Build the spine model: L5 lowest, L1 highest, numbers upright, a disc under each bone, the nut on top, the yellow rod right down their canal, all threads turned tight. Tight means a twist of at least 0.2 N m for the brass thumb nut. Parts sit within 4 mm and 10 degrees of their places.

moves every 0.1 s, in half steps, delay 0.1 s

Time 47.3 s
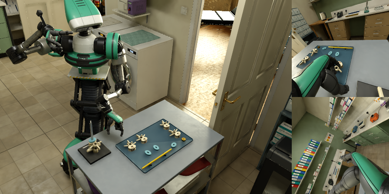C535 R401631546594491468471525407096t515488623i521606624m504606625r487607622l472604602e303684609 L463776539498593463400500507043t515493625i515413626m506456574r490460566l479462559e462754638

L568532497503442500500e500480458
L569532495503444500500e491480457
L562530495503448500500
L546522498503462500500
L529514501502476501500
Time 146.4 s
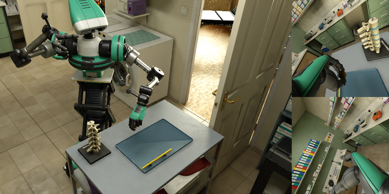C535 R410631535594491468471525408096t515488623i521606624m504606625r487607622l472604602e313683598 L483748527500600500557500582019t515473624i524438626m506439625r490457556l478459551e517722624

L433468477500554503500
L433468477499554502500
L431468476499554502500
L433470477500554500500
L432472479500554500500
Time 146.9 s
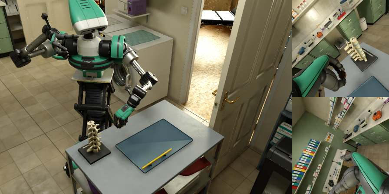C535 R410631535594491468471525408096t515488623i521606624m504606625r487607622l472604602e313683598 L466741522499600500588500547019t515473624i524438626m506439625r490457556l478459551e503719605

L431474483499554502500
L430478492499556502500
L430486502500556500500
L427492510498554499500
L425496516498554499500
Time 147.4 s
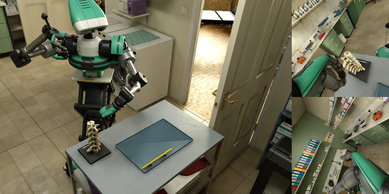C535 R410631535594491468471525408096t515488623i521606624m504606625r487607622l472604602e313683598 L445736520500600500600500491019t515473624i524438626m506439625r490457556l478459551e486711591

L425500521500554500500
L427500520502552501500t503487497i499508498m500504499
L430500520499550502500t503486497
L441500518499542502500t503490498i499507498m500503499
L461500514500530500500t502489497i498508497
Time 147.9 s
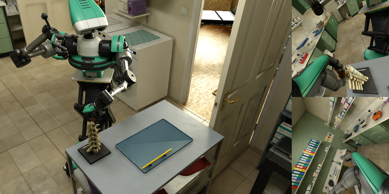C535 R410631535594491468471525408096t515488623i521606624m504606625r487607622l472604602e313684598 L428736524499600500586500449019t516472624i525438626m507439626r490457556l478459551e469705585

L480500508500516500500t502490498i498508498e481482492
L493498503500506500500
hold
hold
hold
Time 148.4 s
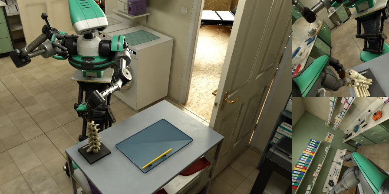C535 R410631535594491468471525408096t515488623i521606624m504606625r487607622l472604602e313683598 L424736525500600500580500440020t516473625i525438627m507439625r490457556l478459551e467702584

L500502503
L503504507
L508508510e522508503
L508510513e527510507
L507510515
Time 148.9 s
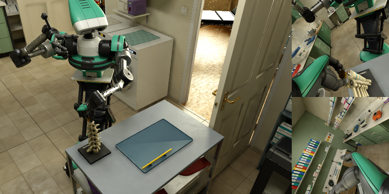C535 R410631535594491468471525408096t515488623i521606624m504606625r487607622l472604602e313683598 L425738528500600500580500440020t516473625i525438627m507439625r490457556l478459551e471704585

L504510512
L500510507
L496508502
L497506500
L497508500
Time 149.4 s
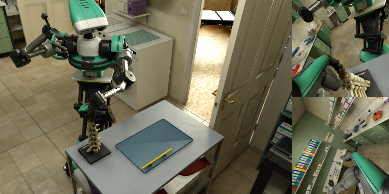C535 R410631535594491468471525408096t515488623i521606624m504606625r487607622l472604602e313683598 L425740529500600500580500440020t516473625i525438627m507439625r490457556l478459551e472707586

L497510500
L498512499
L498510499t500489497m500502499r500500501
L497508500t500488497
L498508499t500486496i498509497
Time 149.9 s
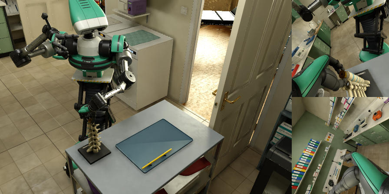C535 R410630536594491468471525407096t515488623i521606624m504606625r487607622l472604602e313683598 L425742529500600500580500440019t516474625i525439626m507441625r490457557l478459551e472708586

L498508499r500500499
hold
hold
L500504503501488498500t500489498i499506498
L501500506501474498500t500496499i499502499m500501500
L502500504500450500500t501500500i500499500m500499500
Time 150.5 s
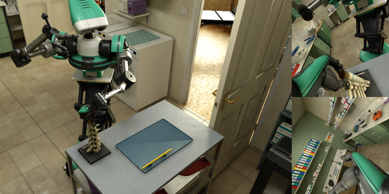C535 R410631535594491468471525408096t515488623i521606624m504606625r487607622l472604602e313683598 L425742529500600500585500448020t514474625i525439626m507440625r490457556l478459551e475710588

L502502501500426500500t501501500i500498500m500499500
L502502501500406500500t502501500i500497500m500498500
L502498501500394500500t501502500i500497500m500498500e577540551
L502498501500390500500t501505500i500493500m500492500r500501502l500501501
L502498501500388500500t500507500i500489500m500488500r500501504l501502503
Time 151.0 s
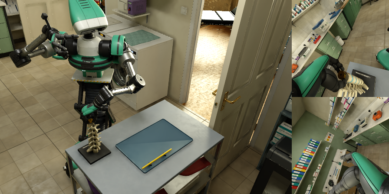C535 R410631535594491468471525407096t515488623i521606624m504606625r487607622l472604602e313683598 L425743530501600501595499531028t516478625i525434626m507436625r490457556l478459551e493721599

L500498500500388500500t500504500i499492500l500501505
L500500500498390499500t499500499m500495500r500501506l500501504
L500500500498390499500
L500500500498390499500t500499500r500501504l500500502
L498498499500390497500r500501503l501500502
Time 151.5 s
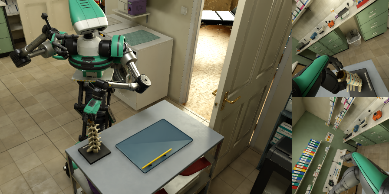C535 R410630535594491468471525407096t515488623i521606624m504606625r487607622l472604602e313683598 L425743530500600501530499595039t515480624i524426626m507426625r490459563l478461556e494725602

L500498500500392497500r500500502
L500498500500414497500l501500502
L499498502500438497500r500500501l500500502
L502500501502448497500
L499500502501450498500e473468472
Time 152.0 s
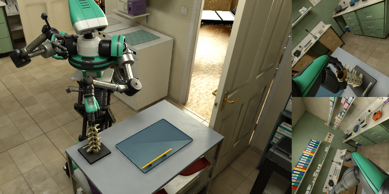C535 R410631535594491468471525408096t515488623i521606624m504606625r487607622l472604602e313683598 L426742529499600500448500586039t515480624i524426626m507426625r490460566l479461559e478727596

L499498502501464498500e500444468
L503498500501482498500
hold
hold
hold
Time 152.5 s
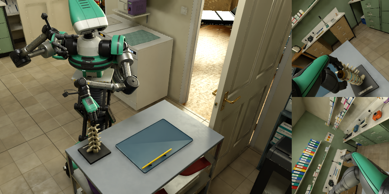C535 R410631535594491468471525408096t515488623i521606624m504606625r487607622l472604602e313683598 L425742530500600500434500576039t515480624i524426626m507426625r490460566l479461560e478720592

hold
L503498500t500497500i500503499m500503500
L506496499t500496499i500504499m500501500r500500499
Lt500498500i500503500m500501500r499500500
Lt500498500i500501500m500501500
Lt500494499i500502499m500503499r500500498l500500498
Lt500499500i500501500m500501500r501500500l501500500
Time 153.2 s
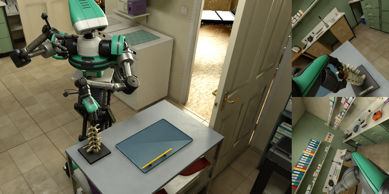C535 R410631535594491468471525408096t515488623i521606624m504606625r487607622l472604602e313683598 L426742529500600500435499576033t515477624i524430625m507428625r490460566l478461560e479720592

Lt499499500i500502500m500502500
Lt500502501i500503501m500504501r500500501l500500501
Li500504500
Li500504500m500505500
Li500505500m500505500
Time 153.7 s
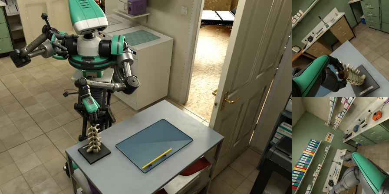C535 R410631535594491468471525408096t515488623i521606624m504606625r487607622l472604602e313683598 L426742529500600500435500576027t515477625i524435625m507435625r490460566l478461560e479720592

Li500505500m500505500
Li500505500m500505500
Li500500499m500506500
Lt500495499i500502499m500502499
Lt500490498i499504499m499503498r500500498l501500498
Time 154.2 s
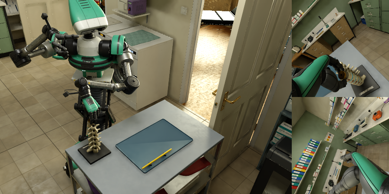C535 R410631535594491468471525408096t515488623i521606624m504606625r487607622l472604602e313683598 L426742529500600500435500576023t515476625i524438625m507439626r490460566l478461560e479720592

Lt501485497i499507499m499505497r500500497
Lt501485497i499508498m499507497l501500497
L499498502500504500500t501488497r500500497
L500498500500524500500t501491498i499507498m500506498r500500497l501500497
L500500500500548500500r500500497e545494512
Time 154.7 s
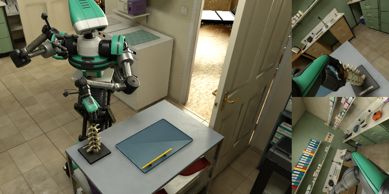C535 R410631535594491468471525408096t515488623i521606624m504606625r487607622l472604602e313683598 L426742529500600500441500580019t515473624i524439625m506439625r490460562l479461556e480720593

L500500500499574502500r500500497l500500498
L500500500499596502500m500505498r500500497l500500498
L499500502502606501500t500489497l500500498
L497500500502608501500t500488497i498507498m500506498r500499498l500499498
L497500500500608503500t500487496i498508497m500506497e550484526
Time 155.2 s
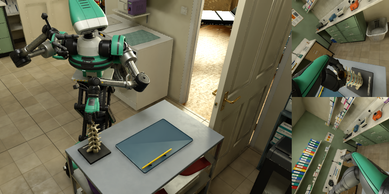C535 R410631535594491468471525408096t515488623i521606624m504606625r487607622l472604602e313683598 L426742529501600501533499594019t516473624i524439626m506440625r491460558l479460552e498718600

L499500502499608504500t500486496m500507497
L499500502499608504500r499499499l500499499
L499500502500608503500
L499500502500608503500r499499499l500499499
L499500502500608503500
